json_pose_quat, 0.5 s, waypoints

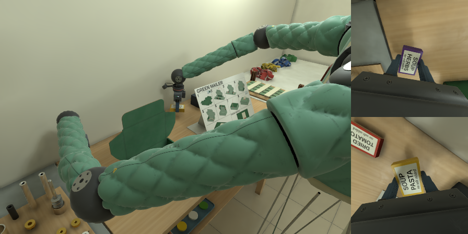R 858 -391 62, 0 1 -100, 52 -85 0, 57. L 945 264 61, 0 0 -100, -51 -86 0, 44. Base. Camera 179 661 770, 47 -71 -53, -83 -56 2
{"right": {"position": [0.858, -0.391, 0.062], "rotation": [0.002, -0.963, -0.270, -0.002], "gripper": 0.057}, "left": {"position": [0.945, 0.264, 0.061], "rotation": [0.001, -0.965, 0.264, 0.002], "gripper": 0.044}, "base": [0.000, 0.000, 0.000]}

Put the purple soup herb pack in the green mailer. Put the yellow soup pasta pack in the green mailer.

{"right": {"position": [0.807, -0.289, 0.205], "rotation": [0.002, -0.985, -0.171, 0.002], "gripper": 0.055}, "left": {"position": [0.945, 0.263, 0.071], "rotation": [0.001, -0.965, 0.264, 0.003], "gripper": 0.043}}
